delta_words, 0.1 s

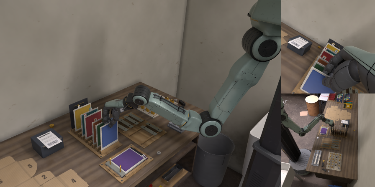R -128 732 1021, -21 98 0, -72 -16 68, 0, tips 19 47 148, 30 66 150, 8 66 149, -13 48 74. Base. Camera 899, 2 48 88, 100 -3 0

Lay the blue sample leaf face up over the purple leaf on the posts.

R right 7 up 21 tipnear 4 tipright 3t502518494i498490496m500493497r500500498 B500500500
